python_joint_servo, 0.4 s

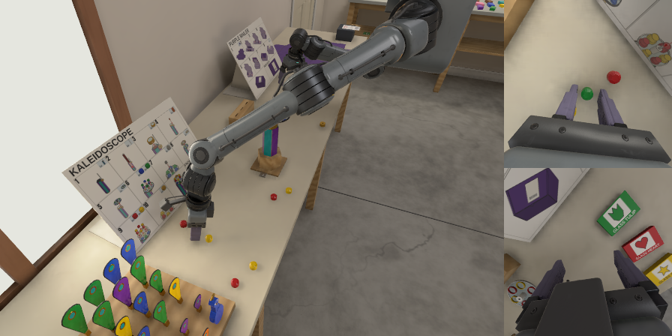R joints 9 11 -20 108 17 -107 38, 479 -204 93, 16 -10 -98, -56 -83 -1, 94. L joints 73 57 -123 37 -40 24 -62, 483 707 20, 16 8 -98, 50 -87 0, 38. Torso joints 468. Base. Camera 106 1159 778, 29 -68 -67, -92 -38 -1
right.servo_j([0.164, 0.184, -0.355, 1.879, 0.297, -1.866, 0.659])
right.gripper.move(0.094)
left.servo_j([1.283, 0.988, -2.142, 0.647, -0.699, 0.425, -1.080])
left.gripper.move(0.038)
torso.move(0.468)
base.move(0.000, 0.000, 0.000)

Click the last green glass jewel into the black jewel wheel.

left.servo_j([1.285, 0.989, -2.142, 0.650, -0.700, 0.423, -1.080])
left.gripper.move(0.000)
